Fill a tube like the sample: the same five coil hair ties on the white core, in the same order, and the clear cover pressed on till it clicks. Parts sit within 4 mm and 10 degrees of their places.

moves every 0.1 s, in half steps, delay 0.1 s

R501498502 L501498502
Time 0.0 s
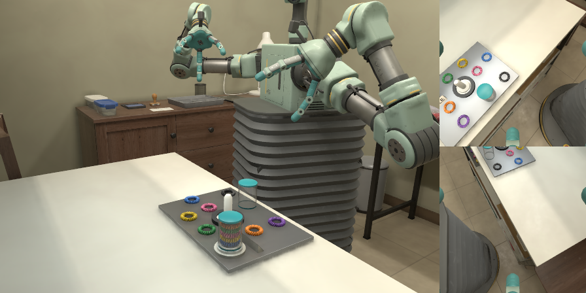C517 R487516553503565424410535526142t500418647i571541647m429541647e465525644 L535527463425563518494466594142t500582647i571459647m429459647e606551431

B500500506
B500500520
B500500534
B500500537
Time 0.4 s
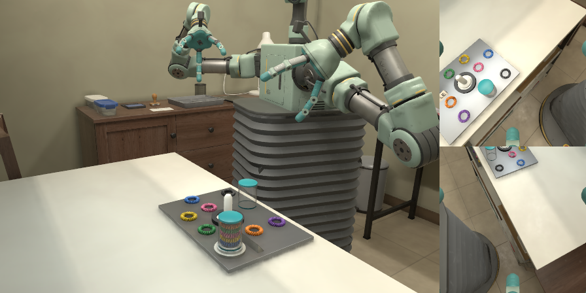C517 R488516548508565424409535521142t500418647i571541647m429541647e461525638 L541527461424564514489466593142t500582647i571459647m429459647e613551433

B500500527
hold
hold
hold
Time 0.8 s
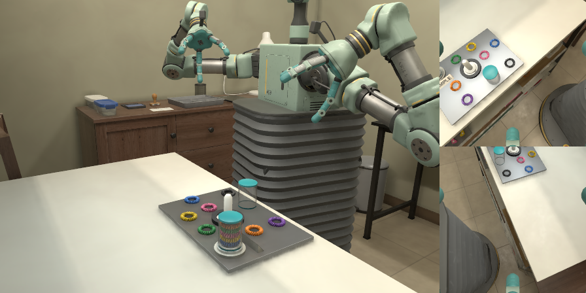C517 R489516544511565425408535517142t500418647i571541647m429541647e458525633 L546527460423563511484466593142t500582647i571459647m429459647e620551435

hold
hold
hold
L490502497498500499500t500493500i494503500m506503500
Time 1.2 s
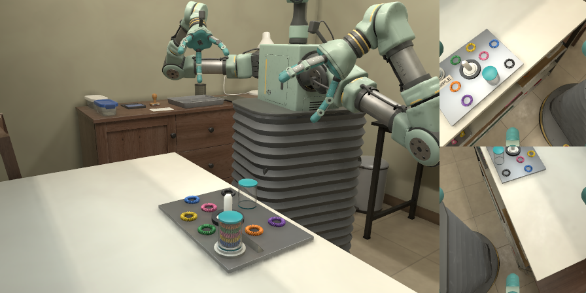C517 R489516544511565425408535517142t500418647i571541647m429541647e458525633 L546527460423563511484466593142t500582647i571459647m429459647e620551435

L478508489497500497500t500488500i489506500m511506500
L464514481495500494500t500489500i490506500m510506500
L452520473494498492500t500491500i491506500m509506500
L441524467492498491500t500494500i490506500m509506500
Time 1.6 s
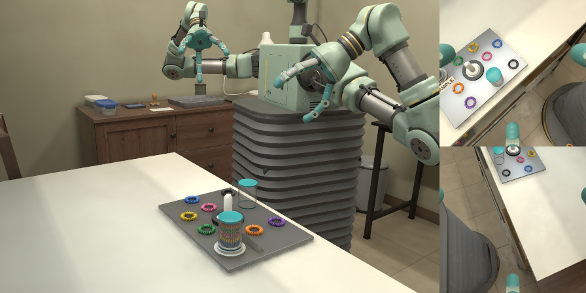C517 R489516544511565425408535517142t500418647i571541647m429541647e458525633 L540530456426566509483468593121t500569647i559466647m441466647e620549434

L432528462493498489500t500495500i490505500m510506500
L430530462491498489500t500495500i490505500m510505500
L428532461491496489500t500493500i490506500m510505500
L428532463489496488500t500492500i490506500m510505500
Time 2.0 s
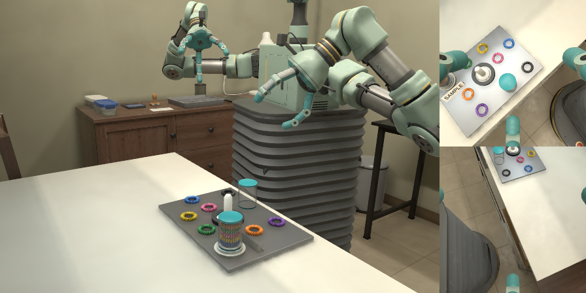C517 R489516544511565425408535517142t500418647i571541647m429541647e458525633 L527536449431572505480474595098t500562647i547473647m453473647e617541431

L427532465489498488500t500492500i490506500m510506500
L426534467489498488500t500492500i490506500m510506500
L425536471490498486500t500491500i490506500m510506500
L425538477488496484500t500491500i490506500m510506500
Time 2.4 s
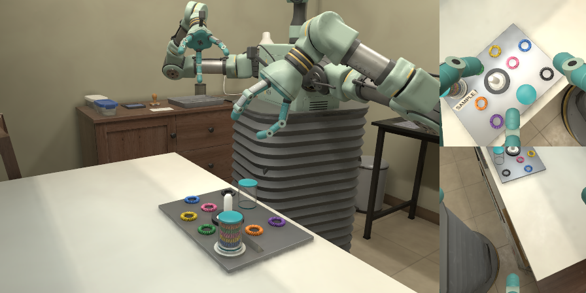C517 R489516544511565425408535517142t500418647i571541647m429541647e458525633 L513544442437578499477482596073t500551647i535480647m464479647e612528427

L425538485486496483500t500489500i495503500m505503500
L426542496484496483500t500488500i496502500m504502500
L428544509483496480500m501501500e396384497
L433546528484496478500t500492498i488507496m513507496
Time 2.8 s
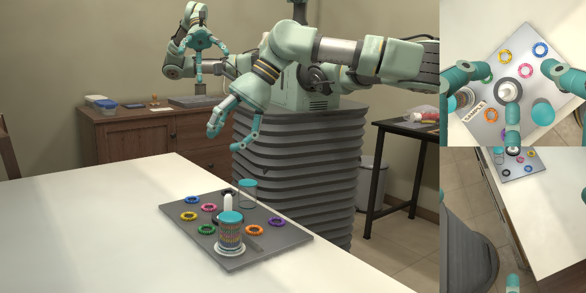C517 R489516544511565425408535517142t500418647i571541647m429541647e458525633 L500552440447585490473494596054t500537647i529483647m470483647e598506425

L438548544482496476500t500496500i499500500m501501500
L448548555484498476500i502499500
L457546558487498475500
L471542546497498474500
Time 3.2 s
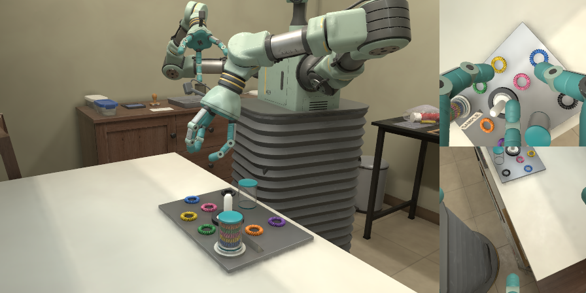C517 R489516544511565425408535517142t500418647i571541647m429541647e458525633 L490562448462590481472508596049t500534647i528484646m472484647e573490429

L482538526506498473500
L489536507513500472500
L492534498516500474500e450514508
L493534496518500474500e455520505
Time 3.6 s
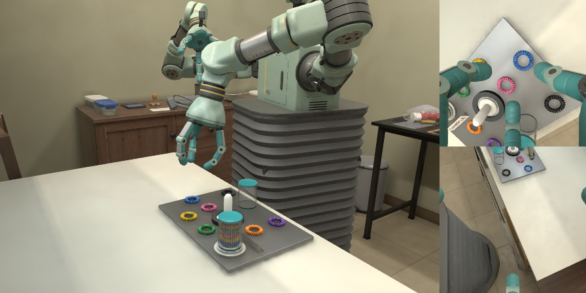C517 R489516544511565425408535517142t500418647i571541647m429541647e458525633 L487570451479597486473508596050t500534647i529483646m472484647e560488432

L493534496518500474500e454522507
L492536498516502476500e451524508
L492538498515502477500e451524510
L496544499511500485500
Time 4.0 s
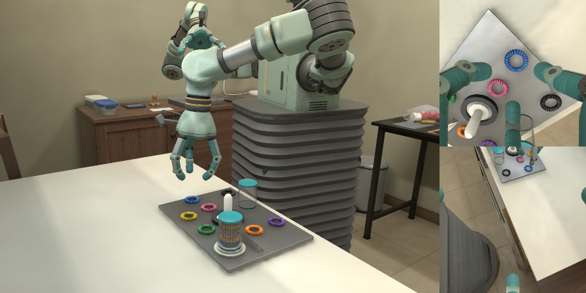C517 R489516544511565425408535517142t500418647i571541647m429541647e458525633 L486577451495600497474502597050t500534647i529483646m472484647e552493434

L499546498507500490500
L502540501e473514506
L502528501501500498500e479504508
L501514502
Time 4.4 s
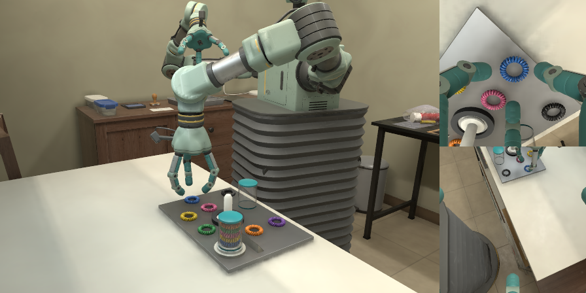C517 R489516544511565425408535517142t500418647i571541647m429541647e458525633 L485585450500600500474500597050t500534647i529483646m472484647e547495435

hold
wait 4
R501498502 L503494503
hold
L503494503
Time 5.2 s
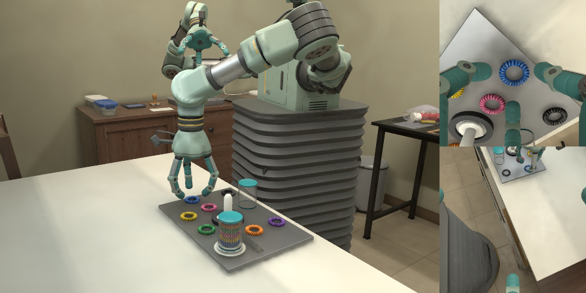C517 R489516544511565425408535517142t500418647i571541647m429541647e458525633 L486586450500600500474500597050t500534647i529483646m472484647e547495435

hold
hold
hold
L501512502t500494500i496502501m505503500
L499526502i496502501
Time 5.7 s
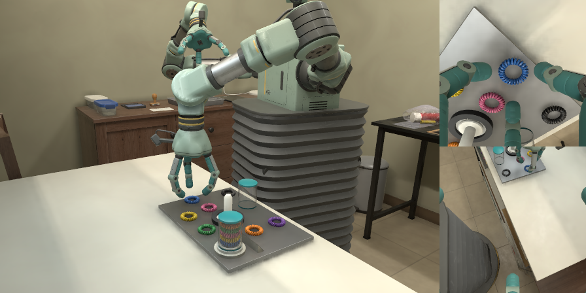C517 R489516544511565425408535517142t500418647i571541647m429541647e458525633 L486586451500600500474500597048t500532647i528484647m472484647e547495435

L499530502t500494500i496503500m505503500
L499522502t500494500i495503500m505503500
L501512502t500494500i494503500m505503500
Lt500494500i495503500m505503500
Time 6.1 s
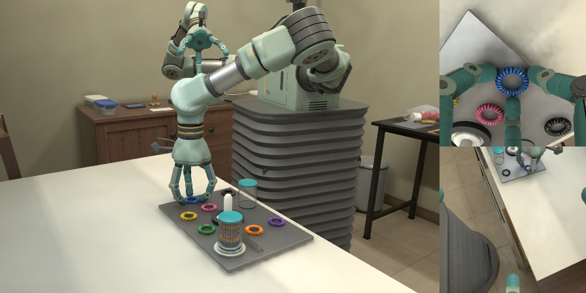C517 R489516544511565425408535517142t500418647i571541647m429541647e458525633 L485591451500600500474500596035t500525647i523486647m478488647e545497435

Lt500497499i497502499m504502499
L504500501t500495497i492505496m508504496
L504486501t500492496i488507494m512507494
L504468499t500491496i488507494
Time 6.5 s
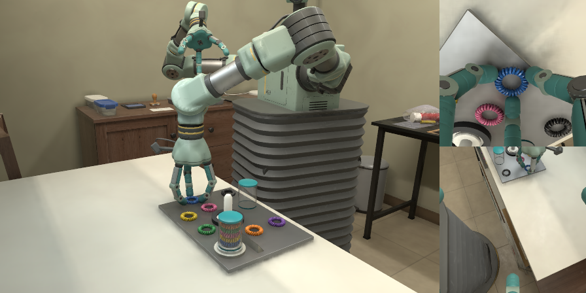C517 R489516544511565425408535517142t500418647i571541647m429541647e458525633 L485591451500600500474500596033t500524647i522487647m479488647e546497435

L508438494500502500500i488506495
L519420485
L535418467500504500500
L552432447500504500500e569480481
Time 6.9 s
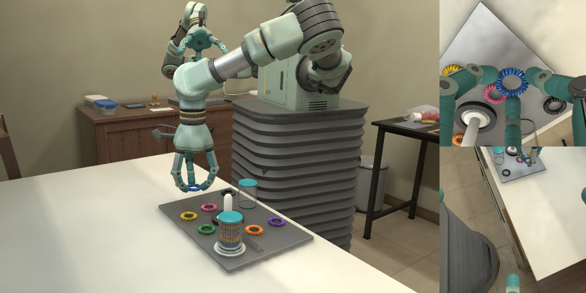C517 R489516544511565424408535517142t500418647i571541647m429541647e458525633 L488578448500600500475500597032t500523646i522487646m479488647e552490434

L565456430500504500500
L571478426500504500500
L568494429
L558498440501504498500
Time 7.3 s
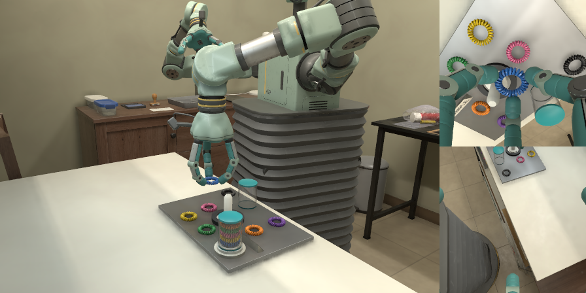C517 R489516544511565425408535517142t500418647i571541647m429541647e458525633 L500573434499600500477500597032t500523646i522487646m479488647e568491430

L543500457
L530502471
L517502486498500499500
hold
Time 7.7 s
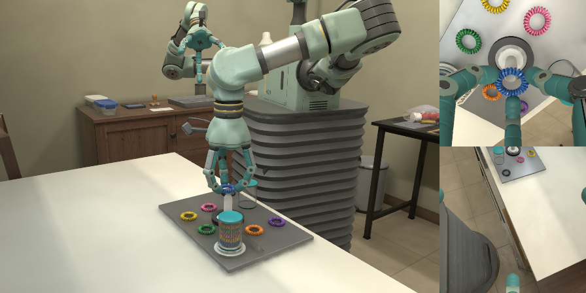C517 R489516544511565425408535517142t500418647i571541647m429541647e458525633 L507574427500600501479500598032t500523646i522487646m479488647e574492428

hold
hold
L501506504
L501516504
L501530504
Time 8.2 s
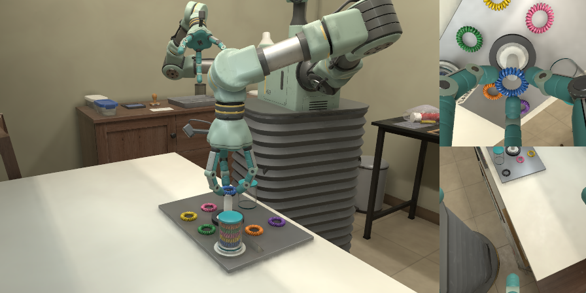C517 R489516544511565425408535517142t500418647i571541647m429541647e458525633 L507576427500600500479500598032t500523646i522487646m479488647e573493428

L501538502e489524495
L503546503
L501548502
L501540502
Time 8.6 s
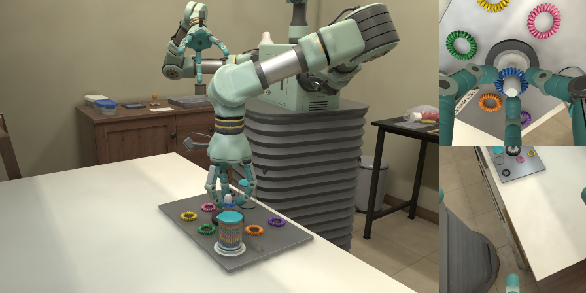C517 R489516544511565425408535517142t500418647i571541647m429541647e458525633 L507584427500600500479500598032t500523646i522487646m479488647e572497427

L501528502
L501512502
L501502502
hold
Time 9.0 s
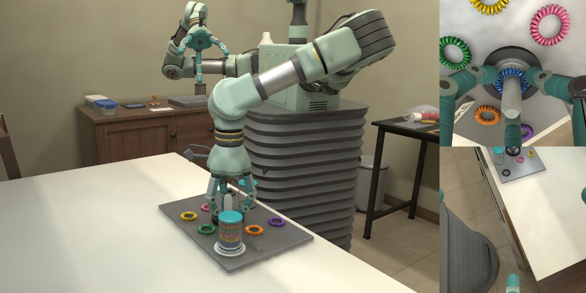C517 R489516544511565425408535517142t500418647i571541647m429541647e458525633 L507588427500600500479500598032t500523646i522487646m479488647e571499427

hold
L501498502t500496499i494503498m506503498
L501500502t500500501i499500500m501500500
Lt500502500i501499500m499499500
Lt500502500i502499500m498499500
L501494502t500504499i503498499m497498499
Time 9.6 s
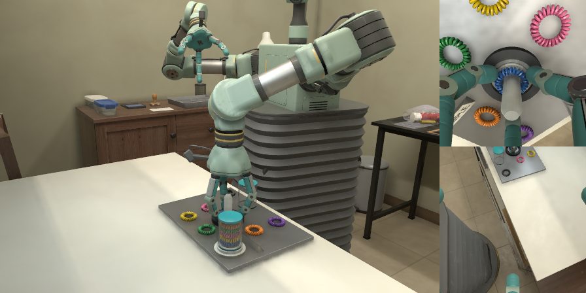C517 R489516544511565425408535517142t500418647i571541647m429541647e458525633 L507589427500600500479500598036t500525647i523486647m478488647e571499427

L501490502t500507500i506496500m493496500
L501474502i505497500m494496500
L501456502t500504500i503499500
L497430503499502502500i501500500m499499500
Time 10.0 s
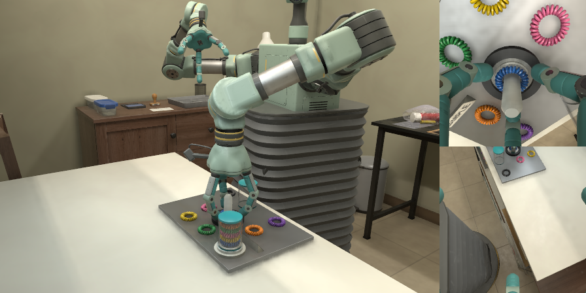C517 R489516544511565425408535517142t500418647i571541647m429541647e458525633 L507586427500600500479500598049t500532647i528483647m472484647e572497427

L489414503500504500500e499466510
L455424505
L420452507500504500500
L401496509498504499500
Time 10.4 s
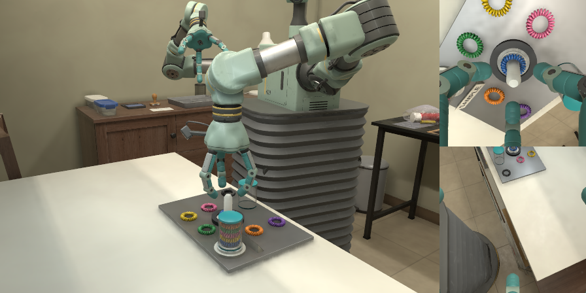C517 R489516544511565425408535517142t500418647i571541647m429541647e458525633 L502573428500600500480500598050t500533647i529484646m471483647e567491430

L403530510498504499500
L433556507500504500500
L465568504
L491562501499502502500
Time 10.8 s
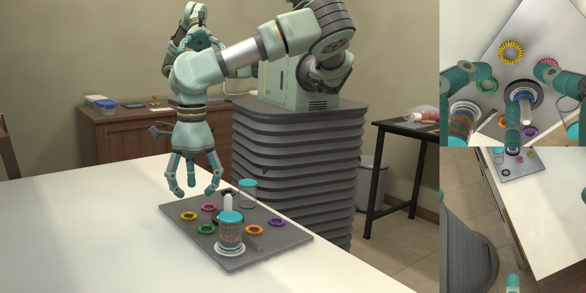C517 R488516544511565425408535517142t500418647i571541647m429541647e458525633 L486579429501600500483500599050t500533647i529484646m471483647e551495433

L499546502e487534496
L501522502
L501508502
hold
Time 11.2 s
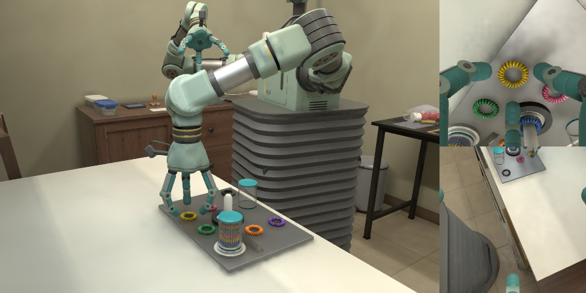C517 R489516544511565425408535517142t500418647i571541647m429541647e458525633 L485587429500600500484500599050t500533647i529484646m471483647e549499433

hold
hold
L504506501t500495500i496502500m505503500
L504516501e486506504
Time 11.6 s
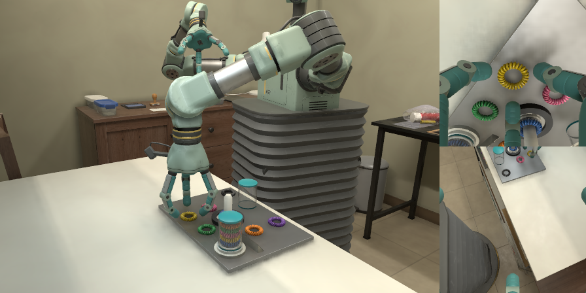C517 R489516544511565425408535517142t500418647i571541647m429541647e458525633 L485588429500600500484500599048t500532647i528484646m472484647e549499432

L503520503t500495500i496502500m505503500e484506505
L501514502t500495500i496502500m505503500e483500507
Lt500495500i496502500m505503500
Lt500495500i496502500m505503500
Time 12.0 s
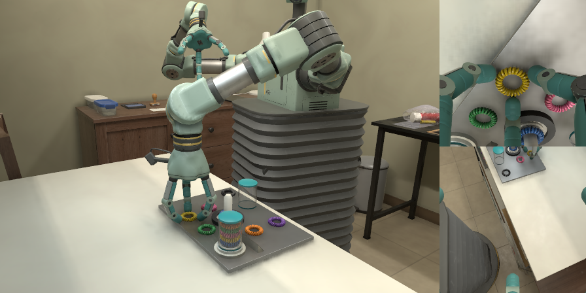C517 R489516544511565425408535517142t500418647i571541647m429541647e458525633 L485591429500600500484500599037t500526647i524486647m477487647e548499433

Lt500499500i499500500m501500500
L501498502t500496498i495503498m505503498
L501484502t500493497i491505496m509505496
L503464503t500491496i488507495m512507494
L510434501
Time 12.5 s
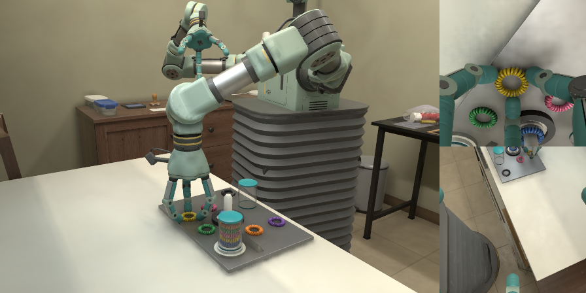C517 R489516544511565425408535517142t500418647i571541647m429541647e458525633 L485590429500600500484500599033t500523646i522487646m479488647e548498433

L523414501m511506495
L551416499
L574432498
L587462495
